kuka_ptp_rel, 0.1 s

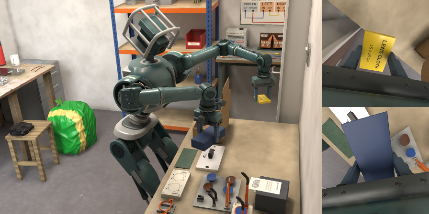R joints 125 51 -119 106 -70 84 -31, 443 -247 180, 1 1 -100, 98 -19 1, 68. L joints 110 52 -110 85 103 -87 -22, 515 320 141, 0 -1 -100, -79 -61 0, 59. Torso joints 322. Base. Camera 962 -1480 940, -47 78 -42, 87 49 -6

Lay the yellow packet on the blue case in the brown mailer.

R: PTP_REL {A1 0.04, A2 0.11, A3 0.01, A4 0.09, A5 -0.02, A6 0.01, A7 0.00}
R: GRIP(64.7)
L: PTP_REL {A1 0.44, A2 1.57, A3 0.27, A4 -0.12, A5 -0.33, A6 -0.91, A7 -1.52}
L: GRIP(57.0)
